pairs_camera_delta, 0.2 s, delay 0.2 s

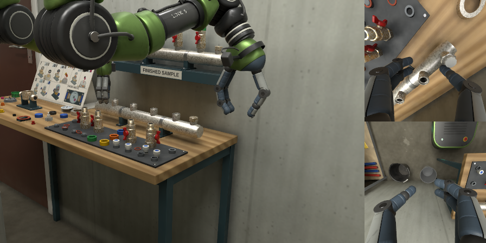R 130 -29 773, -4 96 27, -84 -18 52, 37, tips 0 -28 146, 12 27 147, -12 27 147. L -296 -92 1324, -3 96 28, -1 -28 96, 54, tips 0 38 146, 12 -33 146, -12 -33 147. Base. Camera 375, 3 -96 -28

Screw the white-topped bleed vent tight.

R: position x=-1 y=+0 z=-2 rotation rx=+0.1 ry=+0.0 rz=+0.0 thumb thumb_x=+0 thumb_y=+0 thumb_z=+0 index index_x=+0 index_y=+0 index_z=+0 middle middle_x=+0 middle_y=+0 middle_z=+0 | L: position x=-36 y=-2 z=+5 rotation rx=-0.3 ry=-0.7 rz=+0.2 grip=-8 thumb thumb_x=+0 thumb_y=-9 thumb_z=-1 index index_x=+0 index_y=+0 index_z=+0 middle middle_x=+0 middle_y=+0 middle_z=+0 | base forward=+0 left=+0 turn_left=+0.1
